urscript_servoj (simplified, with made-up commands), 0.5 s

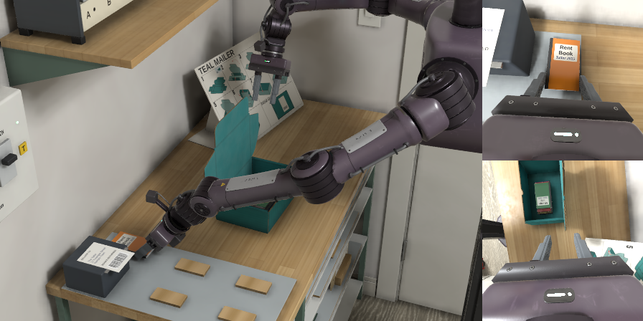R joints 85 45 -84 74 -76 17 37, 587 -203 231, 5 43 -90, 99 -12 0, 45. L joints 57 31 -78 42 -22 -10 81, 746 302 33, 67 -6 -74, -9 -100 0, 67. Torso joints 849. Base. Camera 47 1624 1199, 27 -81 -53, -95 -31 -1
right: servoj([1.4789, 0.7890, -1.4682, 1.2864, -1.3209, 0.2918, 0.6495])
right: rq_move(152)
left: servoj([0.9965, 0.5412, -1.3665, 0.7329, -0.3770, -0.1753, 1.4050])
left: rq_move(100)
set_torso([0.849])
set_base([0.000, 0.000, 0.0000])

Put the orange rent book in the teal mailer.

right: servoj([1.4780, 0.7885, -1.4688, 1.2849, -1.3200, 0.2918, 0.6486])
left: servoj([1.0586, 0.8401, -1.4125, 1.1661, -0.4956, -0.0419, 1.2936])
left: rq_move(121)
set_base([0.000, 0.000, 0.0003])
